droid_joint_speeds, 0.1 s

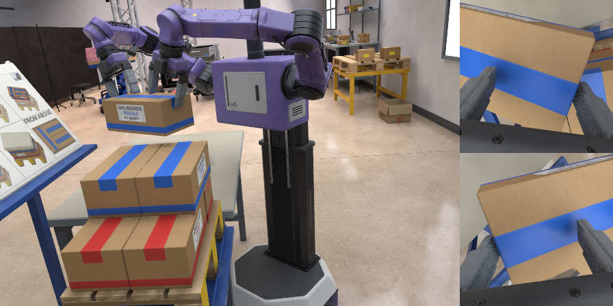R joints 143 39 51 86 -2 -101 57, 509 -171 407, -5 34 -94, -14 93 35, 94. L joints 128 27 78 90 -22 -92 96, 482 3 406, 5 -35 -94, -14 92 -35, 94. Torso joints 711. Base. Camera 1110 863 565, -67 -67 -32, -68 73 -9

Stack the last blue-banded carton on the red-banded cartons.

[0.18, -0.28, -0.02, 0.23, -0.13, 0.57, 0.59, 0.00, -0.19, 0.22, 0.08, -0.31, 0.36, -0.60, -0.72, 0.00, -0.008, 0.000, 0.000, 0.00]
